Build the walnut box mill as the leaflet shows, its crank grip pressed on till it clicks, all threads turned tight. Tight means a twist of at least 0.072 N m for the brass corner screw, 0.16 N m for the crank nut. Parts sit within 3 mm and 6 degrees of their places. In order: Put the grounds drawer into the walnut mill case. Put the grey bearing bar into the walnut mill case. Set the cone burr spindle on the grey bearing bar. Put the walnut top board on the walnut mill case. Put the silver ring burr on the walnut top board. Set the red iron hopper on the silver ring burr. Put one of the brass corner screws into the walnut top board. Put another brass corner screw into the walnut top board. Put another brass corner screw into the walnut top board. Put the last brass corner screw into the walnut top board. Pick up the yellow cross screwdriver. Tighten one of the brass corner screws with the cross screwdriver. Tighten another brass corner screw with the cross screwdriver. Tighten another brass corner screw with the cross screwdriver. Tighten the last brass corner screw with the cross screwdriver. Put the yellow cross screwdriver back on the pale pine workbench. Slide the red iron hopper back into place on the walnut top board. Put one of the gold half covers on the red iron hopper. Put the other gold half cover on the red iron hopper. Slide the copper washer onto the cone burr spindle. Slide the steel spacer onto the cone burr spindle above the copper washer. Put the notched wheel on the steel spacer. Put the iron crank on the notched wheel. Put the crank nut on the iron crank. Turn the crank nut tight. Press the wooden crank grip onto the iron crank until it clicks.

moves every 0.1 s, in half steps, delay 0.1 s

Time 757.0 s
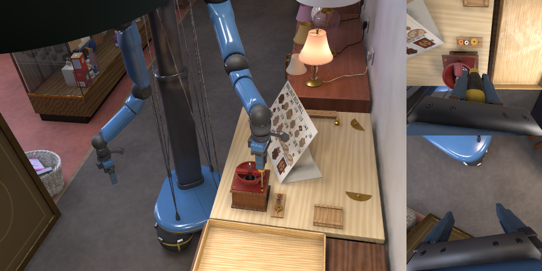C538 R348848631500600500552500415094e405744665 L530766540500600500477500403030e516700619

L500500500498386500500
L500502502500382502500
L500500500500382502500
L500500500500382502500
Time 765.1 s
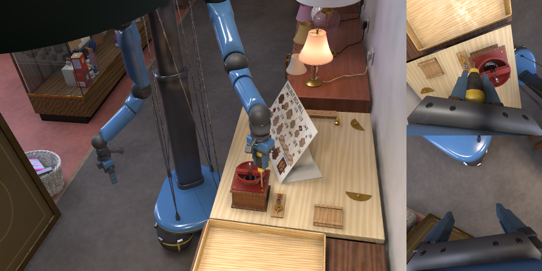C538 R348848631500600500552500415094e405744665 L529766540500600499441501581030e515700619

L502514500500614500500
L502514500500618500500
L500514498500620498500
L500514498500620498500
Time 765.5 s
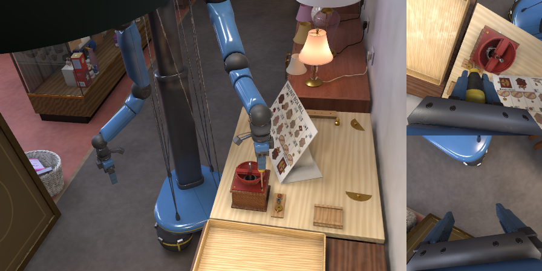C538 R348848631500600500552500415094e405744665 L529766540500600500523500597030e516699618

L500514498498620498500
L500514498498622500500
L500510500500622500500
L500510500500620500500
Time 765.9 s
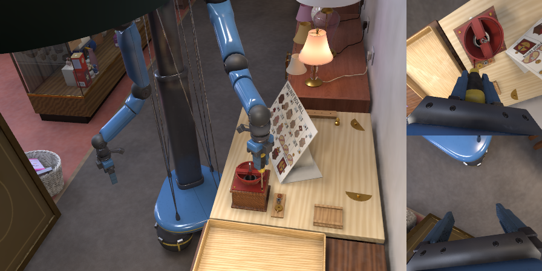C538 R348848631500600500552500415094e405744665 L530766540501600499591500542030e515700619

L500510500500620500500
L500510500500620500500
L500510498500620500500
L500510498500620500500
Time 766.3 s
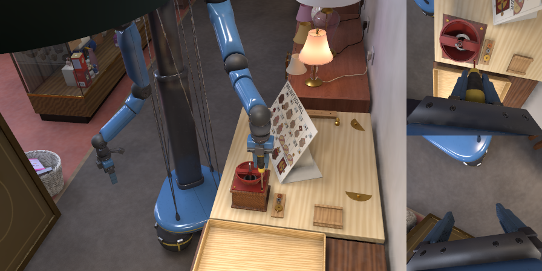C538 R348848631500600500552500415094e405744665 L530766540500600499590499456030e516700619

L500510498500620500500
L500510500500620500500
L498510500500620500500
L498510500500620500500
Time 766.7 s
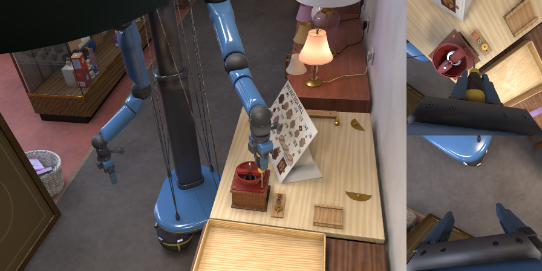C538 R348848631500600500552500415094e405744665 L530766540500600500521500402030e516699618

L498510500500618500500
L500510500500608500500
L500508498500590500500
L500504498498554500500
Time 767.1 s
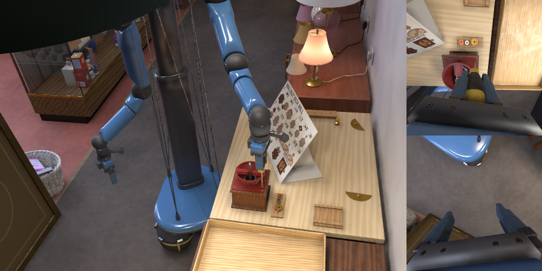C538 R348848631500600500552500415094e405744665 L530766540501600500446500416030e515699618

L500498500498514502500
L500496498498468502500
L500498500500428500500
L498500500500402500500
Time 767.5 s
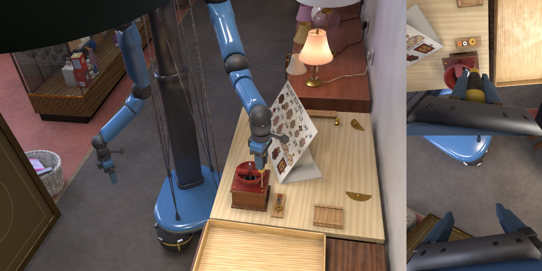C538 R348848631500600500552500415094e405744665 L530766540500600499464500407030e515700619

L498500500500390500500
L500500500500384502500
L500500500498382502500
L500500500500382500500
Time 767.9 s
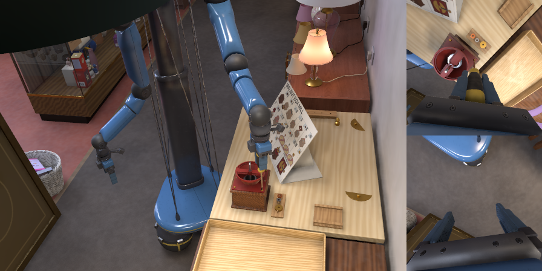C538 R348848631500600500552500415094e405744665 L529766540500600499548499412030e515700619

L500500502500382500500
L500500502500382502500
L500502502500382502500
L500500500500382500500
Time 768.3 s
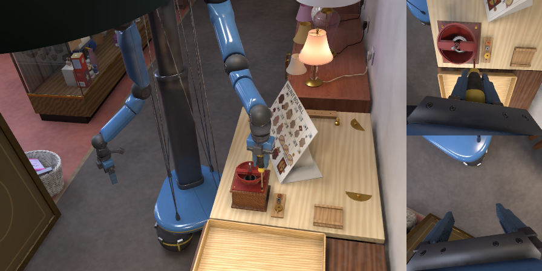C538 R348848631500600500552500415094e405744665 L530766540500600499598500482030e516700619

L500500500500382500500
L500500500500384502500
L500500500498382502500
L500500500498382500500
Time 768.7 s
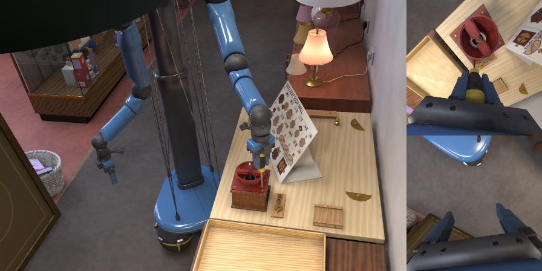C538 R348848631500600500552500415094e405744665 L530766540500600499575501566030e516700619

L500502502500382500500
L498502500500382502500
L498500500500384502500
L500500500500384500500
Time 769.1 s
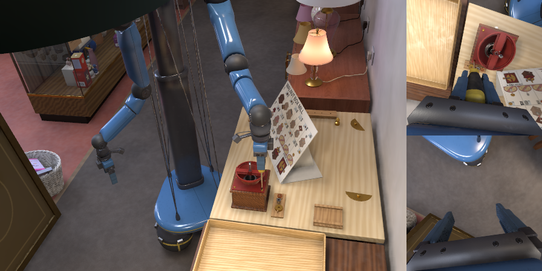C538 R348848631500600500552500415094e405744665 L529766540500600499496501600030e515700619

L500500500500384500500
L500500500498394502500
L500500500498412500500
L500508502500448500500
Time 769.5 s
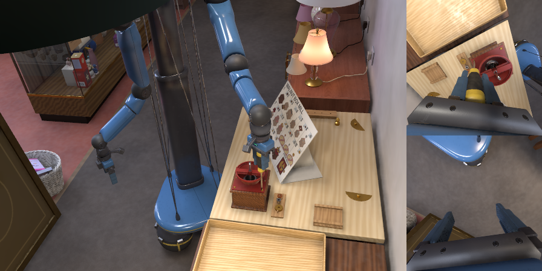C538 R348848631500600500552500415094e405744665 L530766540500600499426501567030e515701619

L500512502
L500514502
hold
hold
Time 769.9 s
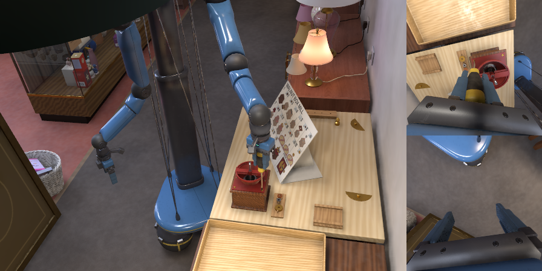C538 R348848631500600500552500415094e405744665 L529766540501600498421501561030e515700619

L500514500502538500500
L500514502502578500500
L500514502502600500500
L500514502500612500500
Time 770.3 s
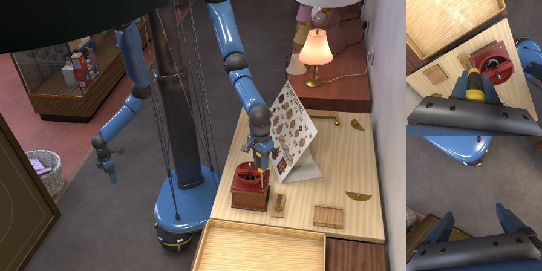C538 R348848631500600500552500415094e405744665 L529766540500600499458501591030e515699619

L500514502500620500500
L500514500500620498500
L502514500500620498500
L502514500500620498500
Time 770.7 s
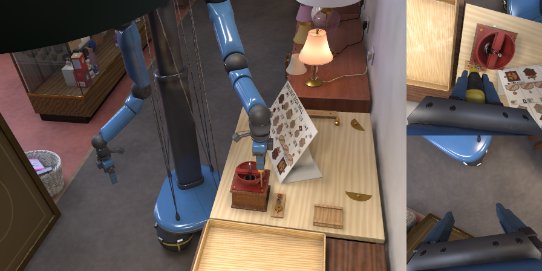C538 R348848631500600500552500415094e405744665 L529766540500600499544501590030e515700619

L502514498500620498500
L502514498500622498500
L502514498500620500500
L502514498498620500500
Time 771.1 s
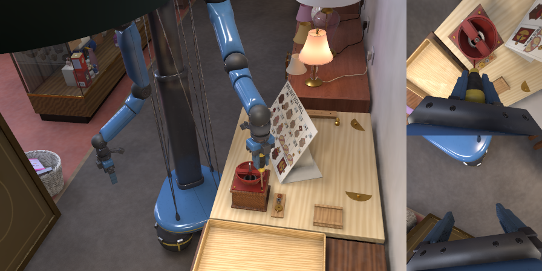C538 R348848631500600500552500415094e405744665 L529766540500600500598500522030e516699618

L500514498498620500500
L500514498498622500500
L500514498498622500500
L498514498498620500500
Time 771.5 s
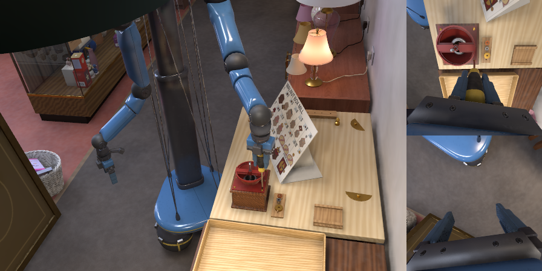C538 R348848631500600500552500415094e405744665 L530766541500600500578500437030e516699618

L499514496498620500500
L499514496498620500500
L498514498498620500500
L500510498500618500500
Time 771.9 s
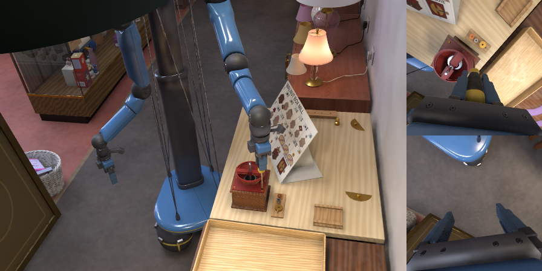C538 R348848631500600500552500415094e405744665 L529767540501600499499499400030e515700619

L500508498500608500500
L500508500498590500500
L500502500498554500500
L500496498500512500500
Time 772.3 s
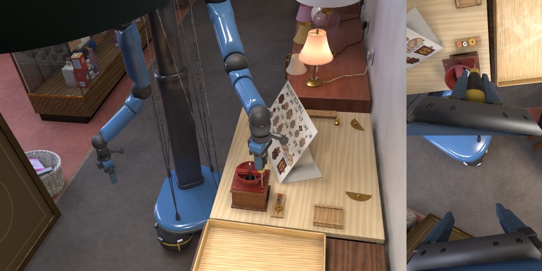C538 R348848631500600500552500415094e405744665 L530767541501600499440500420030e515700619

L500496498500466502500
L500496498498428502500
L498498500498402500500
L498500500498390500500
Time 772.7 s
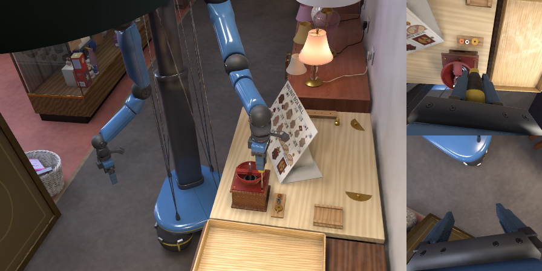C538 R348848631500600500552500415094e405744665 L529766540500600499483499401030e515700619

L500502502500384502500
L500502502500382502500
L500500500500382502500
L500500500500382502500
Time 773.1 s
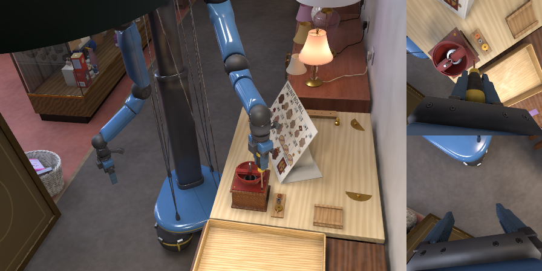C538 R348848631500600500552500415094e405744665 L529766540500600499566499425030e515701619

L500500500500382500500
L500500502500382500500
L500500500500382502500
L500502500500384502500
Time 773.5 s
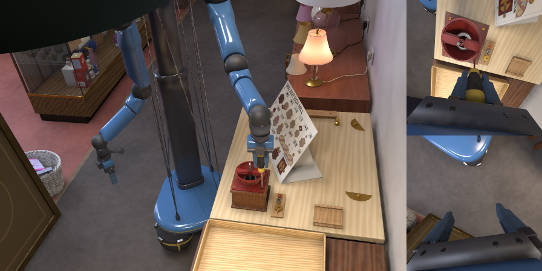C538 R348848631500600500552500415094e405744665 L529766540500600499600500505030e515700619

L500500500500384502500
L500500500500382500500
L500500500500382500500
L498500500498382500500
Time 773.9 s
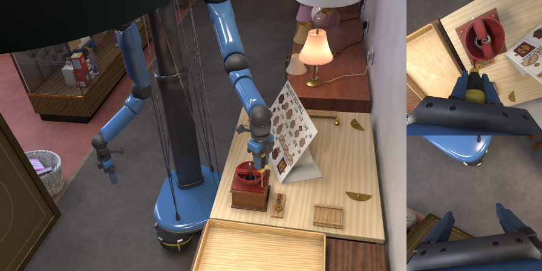C538 R348848631500600500552500415094e405744665 L530766540500600500559500581030e515700619

L500500500498382502500
L500500502500382502500
L500500502500382502500
L500500500500384500500
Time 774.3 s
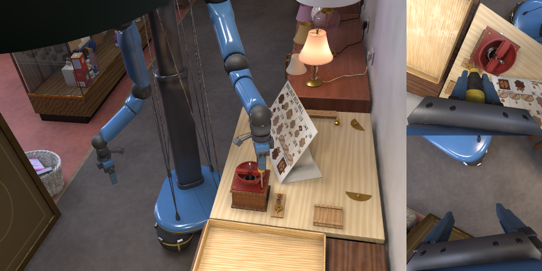C538 R348848631500600500552500415094e405744665 L529766540500600499473501596030e516700619

L500502500500394500500
L498502500500412500500
L498506500498448500500
L500512500
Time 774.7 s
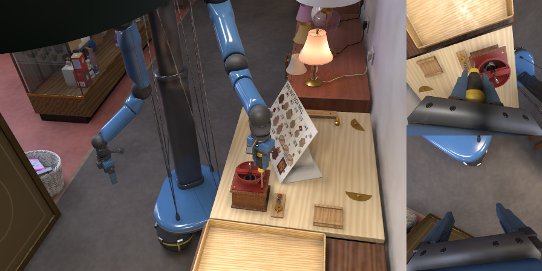C538 R348848631500600500552500415094e405744665 L530766540501600499422501562030e515700619

L498512500
hold
L500508498500500502500
hold
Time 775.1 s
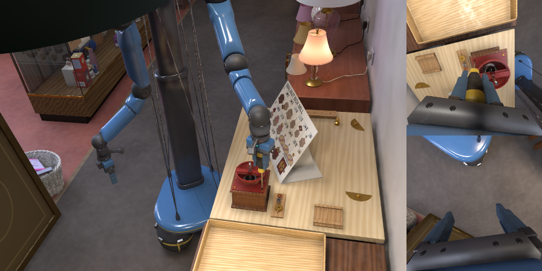C538 R348848631500600500552500415094e405744665 L530767540501600499421501561030e515700619

hold
L498508500498540502500
L498508500498578502500
L498508500500592502500
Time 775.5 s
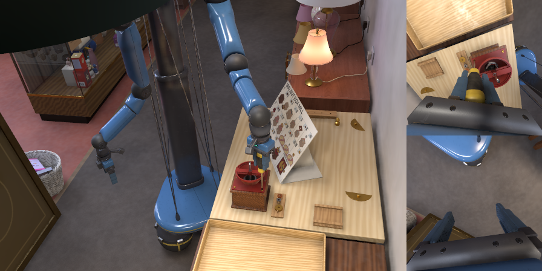C538 R348848631500600500552500415094e405744665 L530767540501600499441501581030e515700619

L498508498500594500500
L498508500500592500500
L498508500500592502500
L500508500500594502500
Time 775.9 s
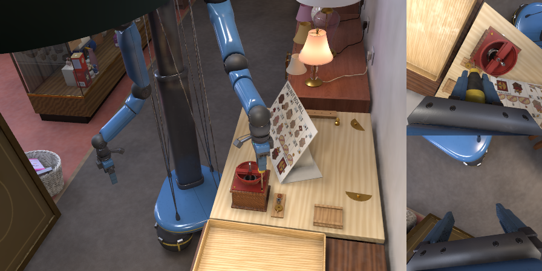C538 R348848631500600500552500415094e405744665 L530767540501600499506501600030e515700619

L500508500500594502500
L498508500500594502500
L498508500500594500500
L498508500500592500500
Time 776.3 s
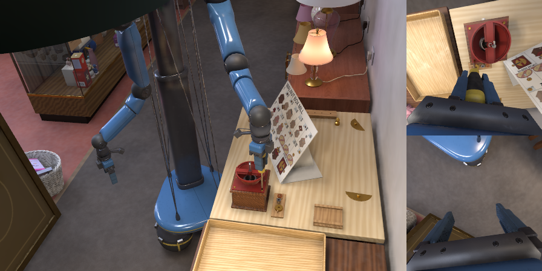C538 R348848631500600500552500415094e405744665 L530767540501600499569500572030e515700619

L500508500500592500500
L500508500500594502500
L500508500500594502500
L498508500500592500500
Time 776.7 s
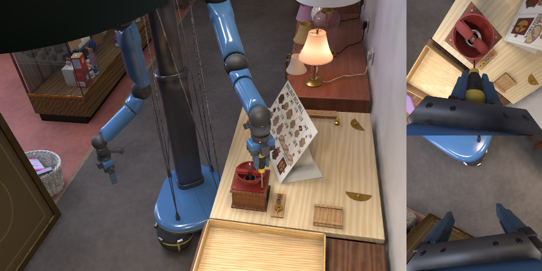C538 R348848631500600500552500415094e405744665 L530767540500600499599500512030e516700619

L498508500500594500500
L500508500500594500500
L500508500500592500500
L500508500500592500500
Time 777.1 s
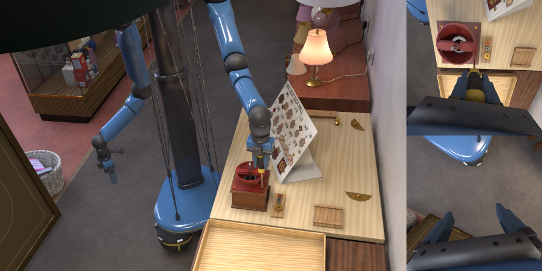C538 R348848631500600500552500415094e405744665 L529767540501600499584499446030e515700619

L500508500500594500500
L500508500500594500500
L500508500500594500500
L500508500500594500500
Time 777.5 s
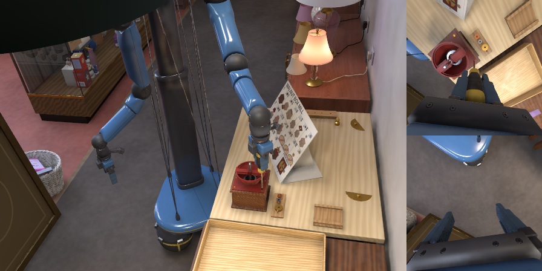C538 R348848631500600500552500415094e405744665 L529767540501600499529499404030e515700619

L500508498500592500500
L500508498500592500500
L500508500500594500500
L500508500498594500500
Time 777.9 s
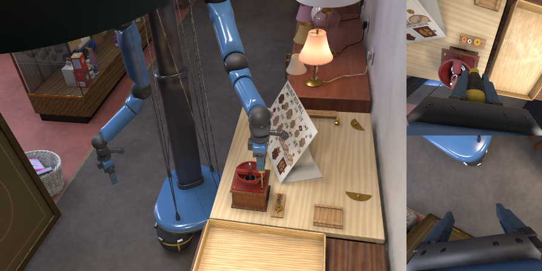C538 R348848631500600500552500415094e405744665 L529767540501600500462500408030e515699618

L500508500498594500500
L500508498500594500500
L500508498500586500500
L500508498498554502500
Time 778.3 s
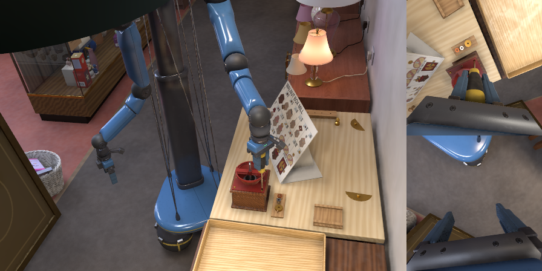C538 R348848631500600500552500415094e405744665 L530767540501600500413501451030e515699618

L500508498498522502500
hold
hold
L498500498
